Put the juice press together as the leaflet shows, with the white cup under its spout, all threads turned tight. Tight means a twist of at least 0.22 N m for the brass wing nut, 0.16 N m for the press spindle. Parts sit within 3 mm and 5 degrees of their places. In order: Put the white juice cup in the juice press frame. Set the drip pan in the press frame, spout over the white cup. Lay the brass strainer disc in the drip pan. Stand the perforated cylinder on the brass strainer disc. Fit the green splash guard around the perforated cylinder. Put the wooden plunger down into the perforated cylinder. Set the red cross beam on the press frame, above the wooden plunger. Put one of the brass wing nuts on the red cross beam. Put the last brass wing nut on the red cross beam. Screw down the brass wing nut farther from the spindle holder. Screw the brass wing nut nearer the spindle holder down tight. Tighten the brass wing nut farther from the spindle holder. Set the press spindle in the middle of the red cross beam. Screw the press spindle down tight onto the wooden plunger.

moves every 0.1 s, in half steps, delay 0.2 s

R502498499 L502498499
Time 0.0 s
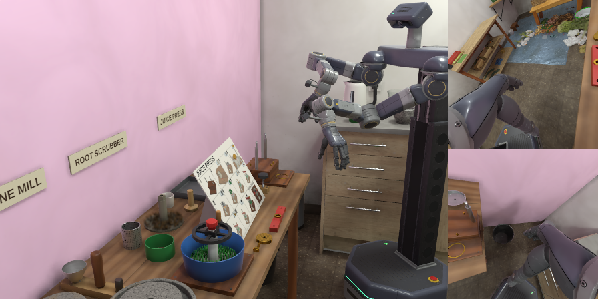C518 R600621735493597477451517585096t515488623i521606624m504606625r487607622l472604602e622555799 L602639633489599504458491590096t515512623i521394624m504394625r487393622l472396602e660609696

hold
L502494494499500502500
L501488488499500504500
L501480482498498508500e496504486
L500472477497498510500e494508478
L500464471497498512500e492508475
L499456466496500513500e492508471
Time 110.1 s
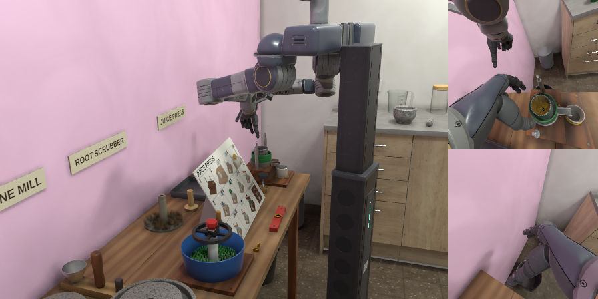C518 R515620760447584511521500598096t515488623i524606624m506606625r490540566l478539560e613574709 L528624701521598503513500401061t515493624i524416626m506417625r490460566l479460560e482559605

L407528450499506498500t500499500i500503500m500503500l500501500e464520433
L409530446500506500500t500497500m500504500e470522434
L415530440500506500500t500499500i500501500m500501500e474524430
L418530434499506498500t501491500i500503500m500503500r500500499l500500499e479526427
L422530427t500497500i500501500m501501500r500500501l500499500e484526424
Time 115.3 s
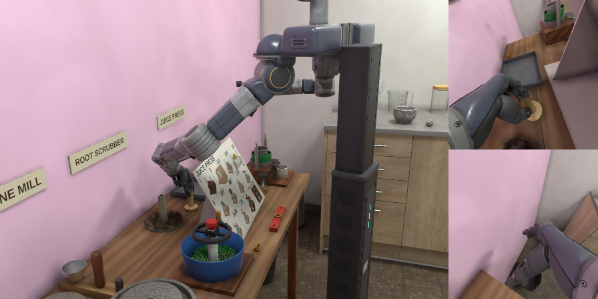C518 R515620760447584511521500598096t515488623i524606624m506606625r490540566l478539560e614574709 L459663624526597499494500400019t515473625i524438625m506440626r490460566l479461559e481586538

Lt502479494i498511497l501500497
Lt502484495i499509497m500506497r500500497
Lt502485496l501499497
Lr500500497
Lr500500497l500500498
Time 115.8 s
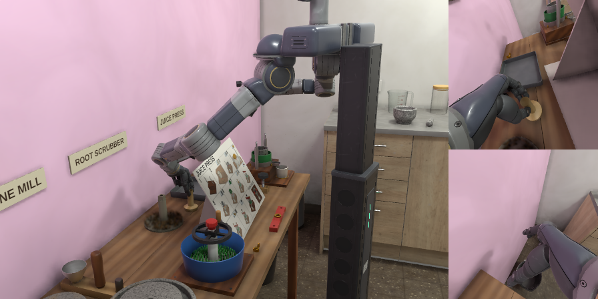C518 R515620760447584511521500598096t515488623i524606624m506606625r490540566l478539560e614574709 L459663624526597499494500400016t514470624i524439625m506439625r490460562l480461556e481586538

Ll500500498
Lr500499497l500500498
hold
hold
Lr499499499l500499499
hold
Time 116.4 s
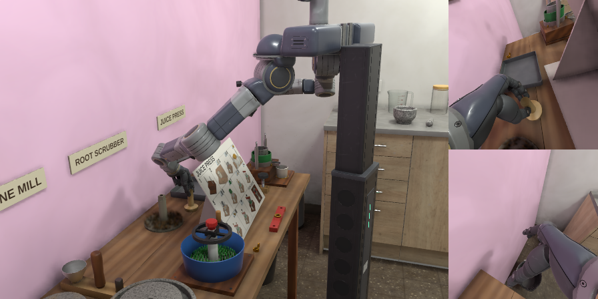C518 R515620760447584511521500598096t515488623i524606624m506606625r490540566l478539560e614574709 L459663624526597499494500400016t514471624i525439625m506440625r490459557l479460552e481586538

hold
L503476501t503484495i498509497r500499499l500499499e489484497
L506454506
L519446529
L534448556500498500500t503483495i498510497r500499499
L544452576t503481494i497511496m499508497e472476539
L548458583t503479493i497512496e470474552
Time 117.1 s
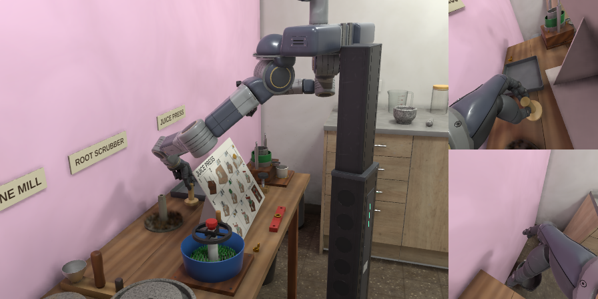C518 R515620760447584511521500598096t515488623i524606624m506606625r490540566l478539560e614574709 L462654628526597499494500400016t515470624i524439625m506440625r490458556l478458551e477581538

L550460587t503478492i497513495m499509496e475478561
L550460587e479480565
L550460584500498500500t502485496i499510497m500505498e481478568
L551460581e485476571
L553458580e489476573
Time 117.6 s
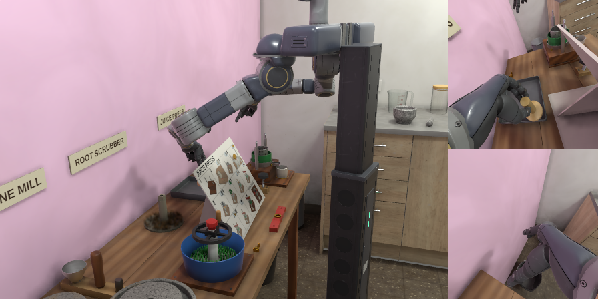C518 R515620760447584511521500598096t515488623i524606624m506606625r490540566l478539560e613574709 L475643652526597498495500400016t515470624i523439625m505440625r490457556l478458551e471574554

L555458579e494474575
L560458576502498499500e499474574
L560456574e502472572
L564456567e507470572
L569454564e511468572
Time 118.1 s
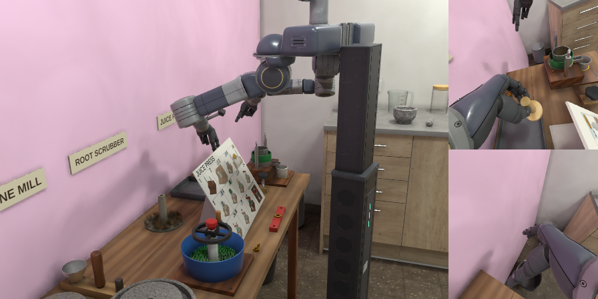C518 R515620760447584511521500598096t515488623i524606624m506606625r490540566l478539560e614574709 L490632674526596499496500400016t515470624i525439626m506440625r490457556l478458551e469567574

L573454560501498502500
L576452553
L580450547502498499500
L582450543i497511496e525468560
L585452539e529460564
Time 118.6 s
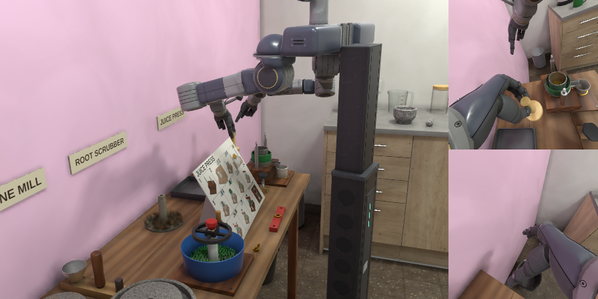C518 R515620760447584511521500598096t515488623i524606624m506606625r490540566l478539560e614574709 L509620691526597499497500400016t515470624i525439626m506440625r490457556l478458551e473558592

L586456538
L589474539
L585496537500498500500
L560532524
L529560511e528526521
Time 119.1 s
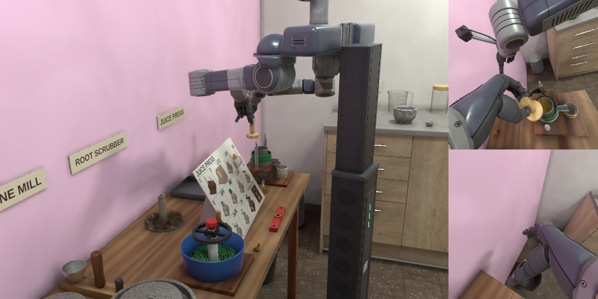C518 R515620760447584511521500598096t515488623i524606624m506606625r490540566l478539560e614574709 L533610703526597499497500400016t515471624i523439625m506440625r490457556l478458551e484551609

L507560500t501483495i498512496
L501542497
L500522496t501485495i498511496
hold
hold
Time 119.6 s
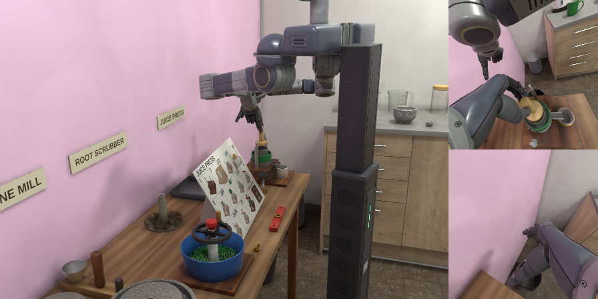C518 R515620760447584511521500598096t515488623i524606624m506606625r490540566l478539560e613574709 L539623706526597499498500400016t514470624i523439625m506440625r490457556l478458551e488557612

hold
hold
L500498496
L499498494
hold
hold
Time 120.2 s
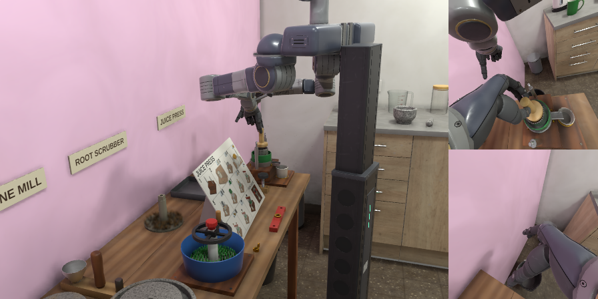C518 R515620760447584511521500598096t515488623i524606624m506606625r490540566l478539560e613574709 L539623706526597500498500400016t514471624i523439625m506440625r490457556l478458551e488557611

hold
L500502496501498502500
L501506495504498502500
L501508495504500502500
L501508495504500502500
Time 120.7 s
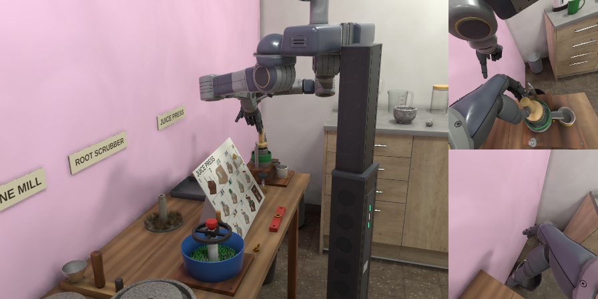C518 R515620760447584511521500598096t515488623i524606624m506606625r490540566l478539560e613574709 L538624706525597501499501400016t514471624i523439625m506440625r490457556l478458551e488557611

L500510496
L500510496
L501510497
L502508496
L501510495t503484496i498512496
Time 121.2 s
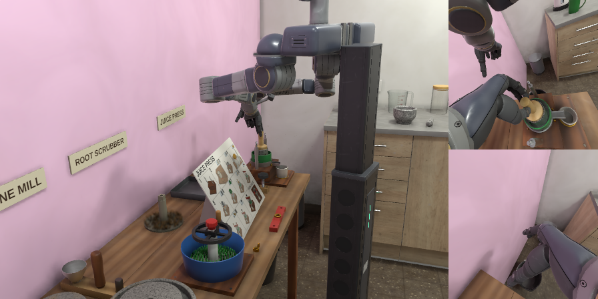C518 R515620760447584511521500598096t515488623i524606624m506606625r490540566l478539560e613574709 L538627706524597502499503400016t514471624i523439625m506440625r490457556l478458551e488559611

L500512496t503481495i498513496m500506498
L498512497t503479494i498514495
L500510496t503478493m500507497
Li498515494
Lt503479493
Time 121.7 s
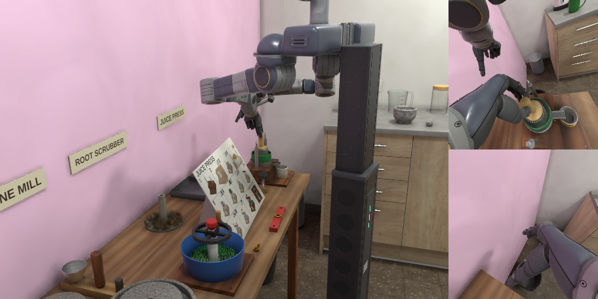C518 R515620760447584511521500598096t515488623i524606624m506606625r490540566l478539560e613574709 L538628706524597503499503400016t514470624i524439625m506440625r490457556l478458551e488560611

hold
Lt502487496i498509497m500504498
Lt500498500i499501500m500501500
L501502495t500501500i500499500m500499500
Lt500502500i500497500m500497500
L500500496t500503500i500497500m500496500
Lt500506500i500493500m500492501r500501501l500501501
L501490497i499492500m500491501r500501502
L500474496i499494500r500502506l500501504e495480503
